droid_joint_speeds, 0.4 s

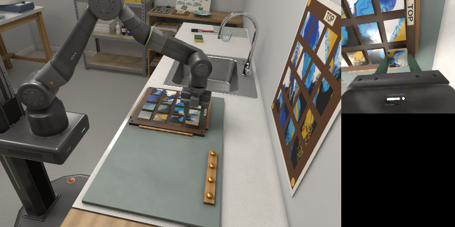R joints -14 48 65 0 67 -73, 655 84 69, -1 0 -100, 100 -6 -1, 51. Torso joints 487. Base. Camera 676 -714 642, -11 81 -58, 98 17 5

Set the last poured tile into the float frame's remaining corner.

[0.00, 0.01, -0.01, 0.00, -0.01, -0.06, 0.64, 0.000, 0.000, 0.000, 0.000]
